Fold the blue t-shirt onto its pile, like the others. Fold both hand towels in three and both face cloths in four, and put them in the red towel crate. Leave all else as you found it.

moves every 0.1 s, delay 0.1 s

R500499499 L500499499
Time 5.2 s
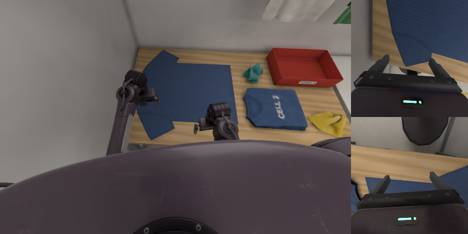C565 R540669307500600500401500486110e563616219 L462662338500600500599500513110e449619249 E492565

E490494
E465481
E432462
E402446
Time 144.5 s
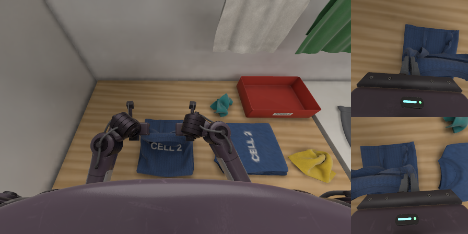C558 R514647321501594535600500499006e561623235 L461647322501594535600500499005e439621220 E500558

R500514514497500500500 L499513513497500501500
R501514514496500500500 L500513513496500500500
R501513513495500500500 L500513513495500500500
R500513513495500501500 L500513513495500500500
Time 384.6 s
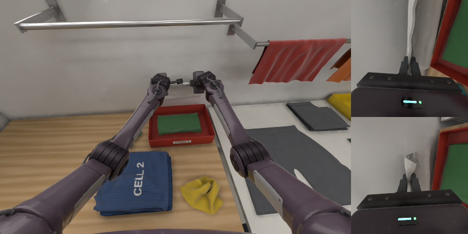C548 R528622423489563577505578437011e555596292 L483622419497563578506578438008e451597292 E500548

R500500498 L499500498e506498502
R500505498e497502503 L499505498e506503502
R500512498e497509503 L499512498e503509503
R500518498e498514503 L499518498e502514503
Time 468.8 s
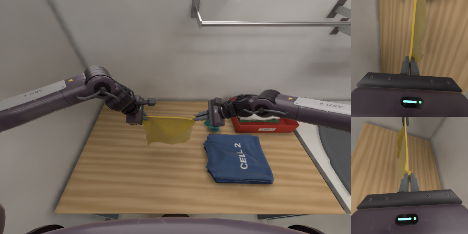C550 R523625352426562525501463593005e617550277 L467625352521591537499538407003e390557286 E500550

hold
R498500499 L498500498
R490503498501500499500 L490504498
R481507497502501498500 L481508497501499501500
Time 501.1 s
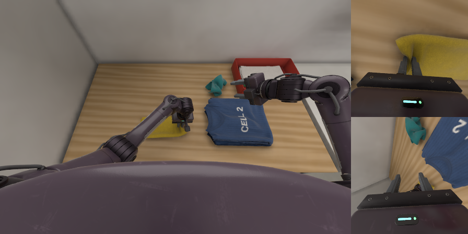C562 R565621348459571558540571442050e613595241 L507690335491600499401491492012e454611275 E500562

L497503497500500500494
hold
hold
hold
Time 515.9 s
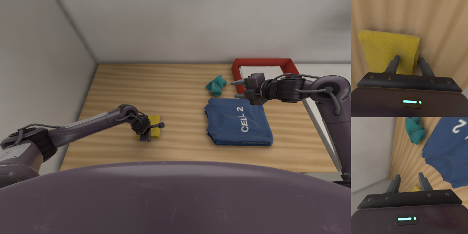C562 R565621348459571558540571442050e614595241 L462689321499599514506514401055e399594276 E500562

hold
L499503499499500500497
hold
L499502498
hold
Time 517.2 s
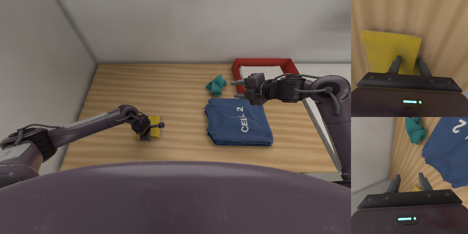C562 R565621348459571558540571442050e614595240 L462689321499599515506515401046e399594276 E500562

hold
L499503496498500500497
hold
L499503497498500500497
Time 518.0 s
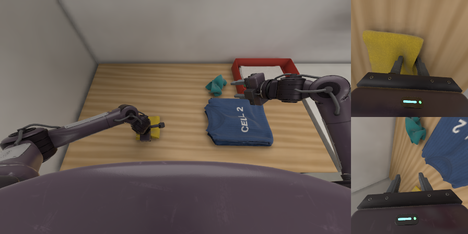C562 R565621348459571558540571442050e614595240 L462689321499599515506516401037e399594276 E500562

hold
L499504496499500500497
hold
L498504496498500500497
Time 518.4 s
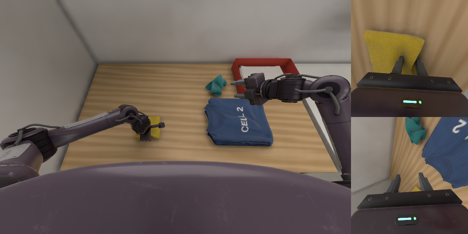C562 R565621348459571558540571442050e614595240 L462689321499599516506516401033e399594276 E500562

hold
L498504496498500500497
hold
L498504496499500500497
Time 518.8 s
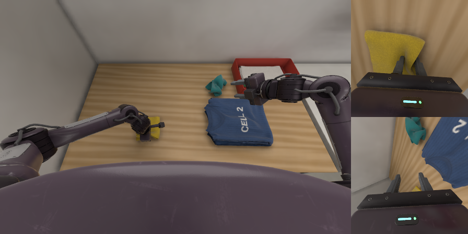C562 R565621348459571558540571442050e614595240 L462689321499599515507515401028e399594276 E500562

hold
L498504496498501500497
hold
L499504496498500500497
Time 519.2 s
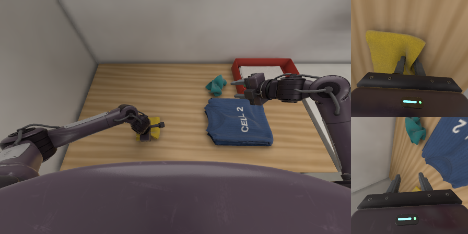C562 R565621348459571558540571442050e614595241 L462689321499599515506515401024e399594276 E500562

hold
L498504495499500500497
hold
L499504496498500500497
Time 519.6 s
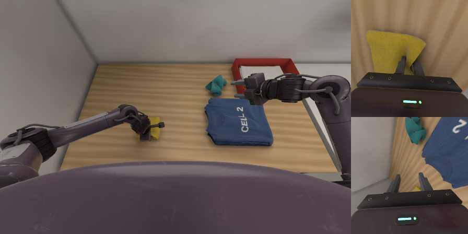C562 R565621348459571558540571442050e614595240 L462689321499599516506516401021e399594276 E500562

hold
L498505496499500500497
hold
hold
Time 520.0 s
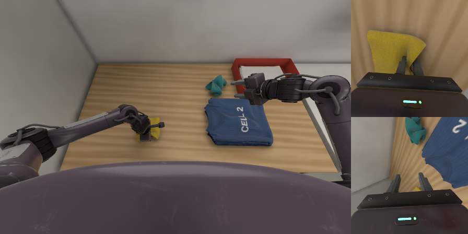C562 R565621348459571558540571442050e614595241 L462689321499599516507516401018e399594276 E500562

hold
L498504497
L498504498
L498504499
L498504500
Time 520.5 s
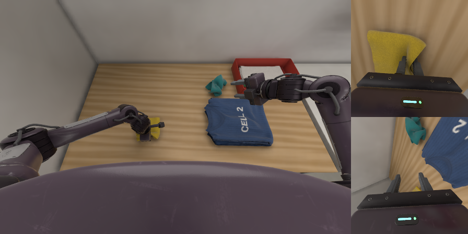C562 R565621348459571558540571442050e614595241 L462689321499599515506515401017e399594276 E500562

L498504501498500500497
L498504502
L498504503
L498504503
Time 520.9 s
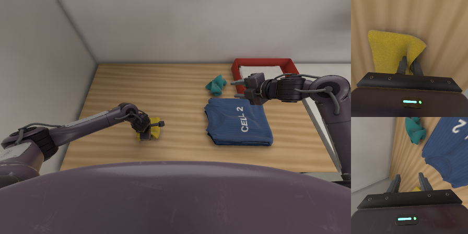C562 R565621348459571558540571442050e614595241 L462689323499599514506514401016e400594277 E500562

L498504503
L498504502
L498504502500500500500
L498504503
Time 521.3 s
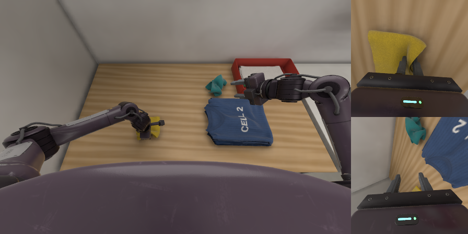C562 R565621348459571558540571442050e614595241 L462689324499599514506514401016e400595278 E500562

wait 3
L498504500500500500492
L498504500500500500492
L497504499499500500492
hold
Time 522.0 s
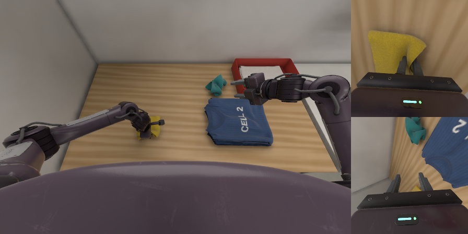C562 R565621348459571558540571442050e614595241 L462689324499599514506514401016e400594278 E500562

L498504499499500501493
L498504499500500501493
L498504499500500500494
hold
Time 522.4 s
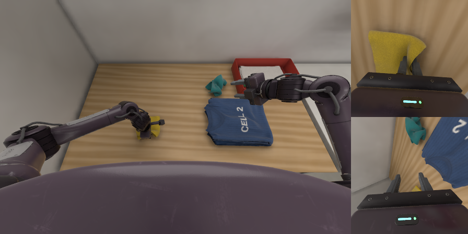C562 R565621348459571558540571442050e614595241 L462689324499599514506514401013e400595278 E500562

L498504498499500500494
L498504498499500500494
L498504499499500500494
hold
hold
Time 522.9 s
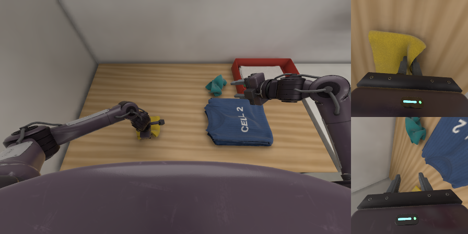C562 R565621348459571558540571442050e614595241 L462689325499599514506514401012e400594278 E500562

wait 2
L498497501501500500500
L498489504503500500500
L498484507504500499500e493492502
L500481507505500499500
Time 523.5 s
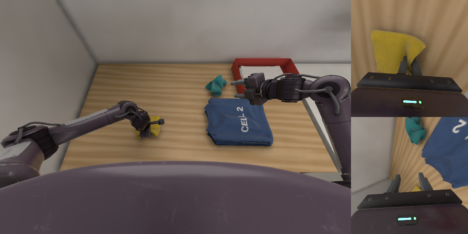C562 R565621348459571558540571442050e614595241 L462687325499599516506516401011e399594277 E500562

L501479507505501499500
L501478507505501499500
L502477507506501498500
L503478507506501498500
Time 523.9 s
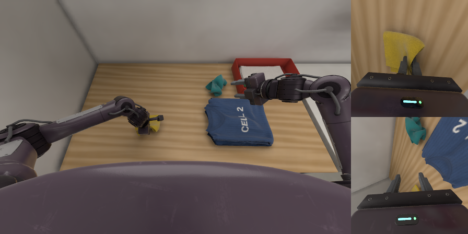C562 R565621348459571558540571442050e614595240 L462678328501597522506522403011e396590277 E500562

L504477508506502498500
L505476508506502498500
L507476507507502498500
L508476507507502498500
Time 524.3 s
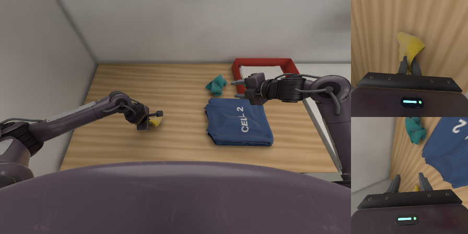C562 R565621348459571558540571442050e614595240 L464668332505595530505530405011e393587277 E500562

L507476508507502498500
L507476507507502498500
L508476506506502498500
L508475507506502499500
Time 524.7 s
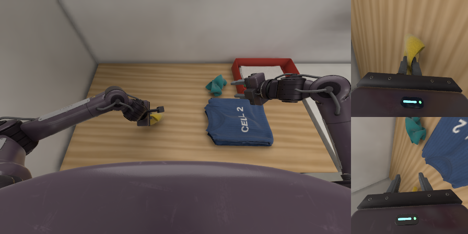C562 R565621348459571558540571442050e614595240 L468657336509591540503539408011e392585277 E500562

L508475507505502499500
L508476506505502498500e500493506
L508477505505502498500
L507478505505501499500
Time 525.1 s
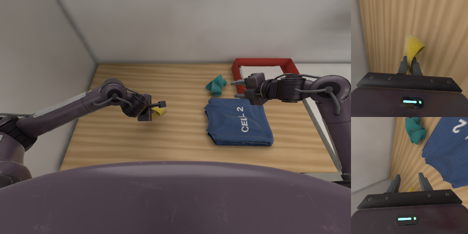C562 R565621348459571558540571442050e614595240 L471647339512588546501546411011e392583279 E500562

L507478505506501499500
L507478505506502499500
L507479504505502499500
L507481504504501499500
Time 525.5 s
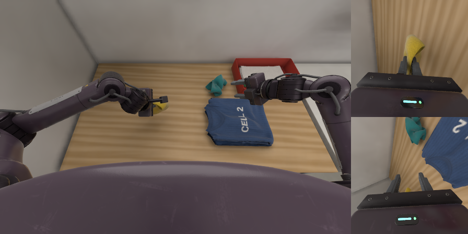C562 R565621348459571558540571442050e614595240 L475637341515584552500553415011e392581281 E500562

L507482503504501499500
L506484502504501499500
L503490501
L500496500
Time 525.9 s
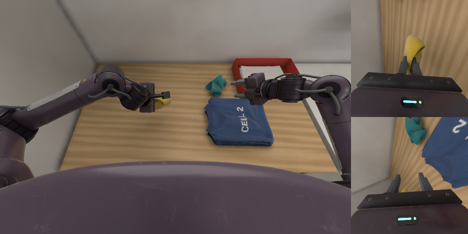C562 R565621348459571558540571442050e614595240 L478630343517581556500557418011e393580283 E500562

hold
hold
hold
hold
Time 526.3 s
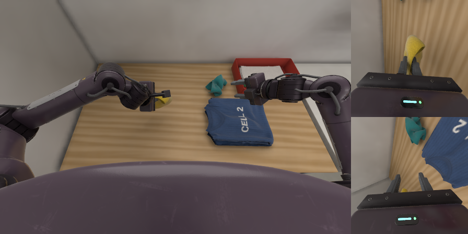C562 R565621348459571558540571442050e614595240 L478629344517581556500557418011e394580284 E500562

hold
hold
hold
hold
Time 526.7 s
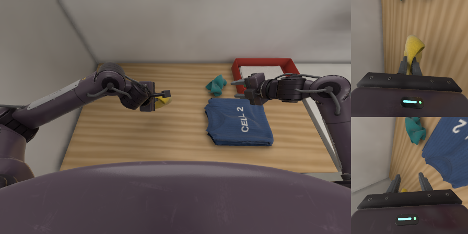C562 R565621348459571558540571442050e614595240 L478629344517581556500557418011e394580284 E500562

hold
B500499500
B502495499
B504488497
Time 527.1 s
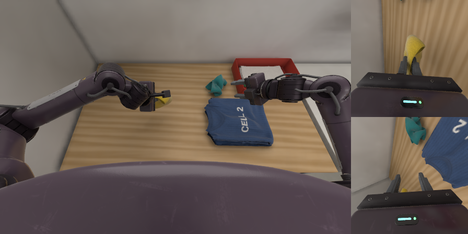C562 R565621348459571558540571442050e614595240 L478629343517581556500557418011e394580284 E500562

B505481495
B507475494
B509469492
B510463491
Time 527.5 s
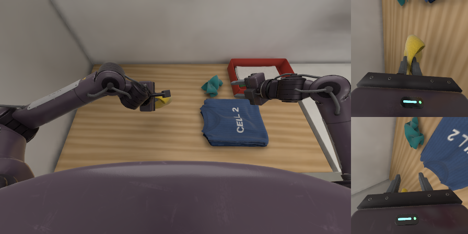C562 R566621348460571558541571442050e615595241 L479629344518581556500557418011e395580284 E500562

B512458490
L501499498501501500500 B513454489
B514450488
B515446487
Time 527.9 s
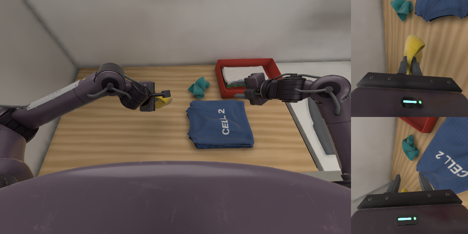C562 R565621348459571558540571442050e614595240 L478629344518581556499557418011e394580283 E500562

L501498499 B516443486
B516441485
B517439485
B517438485
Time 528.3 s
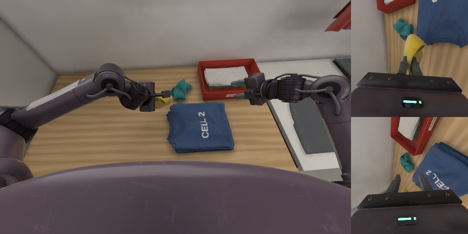C562 R565621348459571558540571442050e614595240 L478629343518581556499557418011e393580283 E500562

B517438485
B517439485
B517441485
B516443486
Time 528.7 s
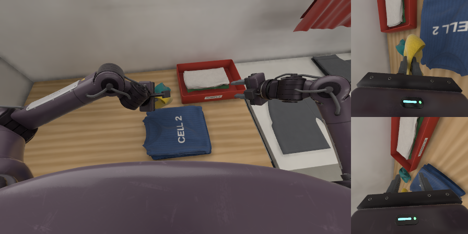C562 R565621348459571558540571442050e614595240 L478629343518581556499557418011e393580283 E500562

B515445487
B514448488
B513452488
B512457489
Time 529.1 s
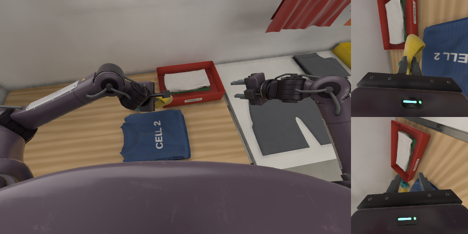C562 R565621348459571558540571442050e613595240 L478629343518581557499557418011e393580283 E500562

B511462490
B509467492
B508473494
B506480495
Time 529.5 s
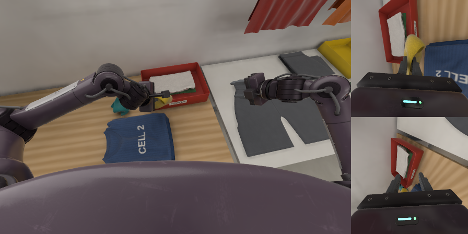C562 R565621348459571558540571442050e613595240 L478629343518581557499557418011e392580282 E500562

B504486496
B502492498
hold
hold
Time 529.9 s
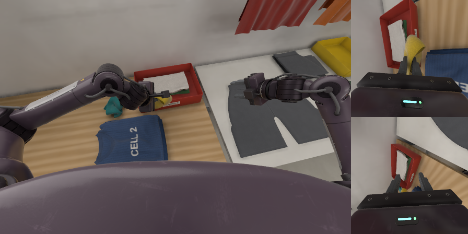C562 R564621348459571558540571442050e613595240 L477629343518581557499558418011e392580282 E500562

hold
hold
hold
hold
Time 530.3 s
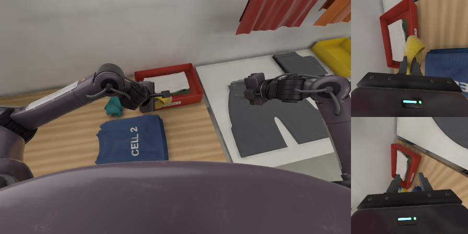C562 R565621348459571558540571442050e614595240 L478629344518580557500558418011e394580283 E500562

hold
R498502498 L499502498
R498508498e500509502 L498508498e500509500
R499516499e500518503 L498516499e500518501
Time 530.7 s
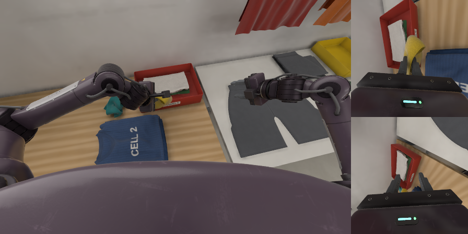C562 R565621348459571558540571442050e614595240 L478629343518581557500558418011e393580283 E500562

R500522499e499523502 L499522500e500522500
R500524499e499522500 L500525500e500522499
R499523499e499521501 L500523498e500522499
R499520498e500520502 L499519498e500520500
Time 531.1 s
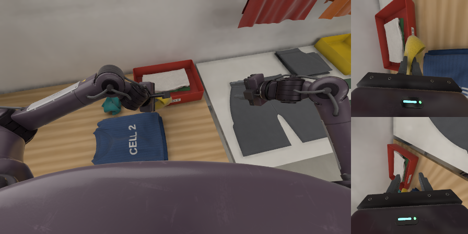C562 R565622348459571558540571442050e614595240 L478630344518581556499557418011e393580282 E500562

R499519498e500520502 L499519498e500520500
R499519499e500520502 L499519499e500520500
R500516499e500520503 L499517499e501519502
R500510499e501517505 L499511499e502517504
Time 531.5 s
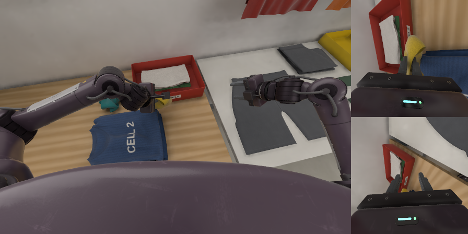C562 R565623348459571558540571442050e614595240 L478630344518580557500558418011e393580282 E500562

hold
L500499499
hold
hold
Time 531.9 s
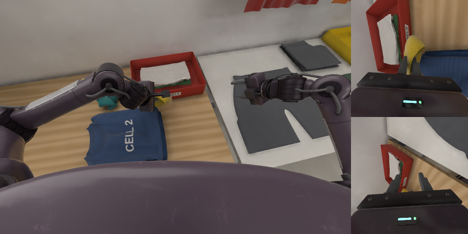C562 R565620348459571558540571442050e614595240 L478628344518580557499558418011e393580283 E500562

hold
hold
R499500499
hold
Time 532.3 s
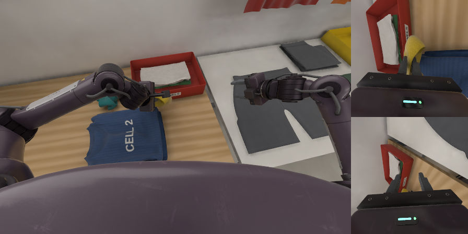C562 R565621348459571558540571442050e614595240 L478629344518581557499558418011e393580283 E500562

hold
hold
L498489507502500500500
L496479515504499500500
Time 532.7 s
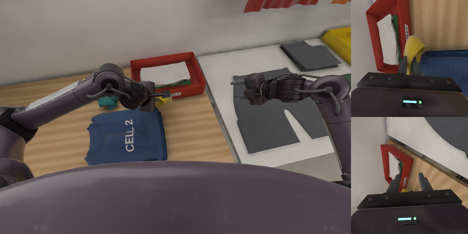C562 R565621348459571558540571442050e614595240 L478628344518580557499558418011e393580283 E500562

L496476519504498501500
L496479521504498501500
L496485524505497500500
L495491527505497500500
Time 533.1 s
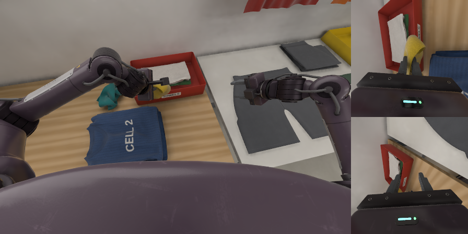C562 R565621348459571558540571442050e614595240 L476619353516577562502562422011e395577287 E500562

L494495530505498501500
L494498533505497501500
L493499535505497501500
L493499536504497501500
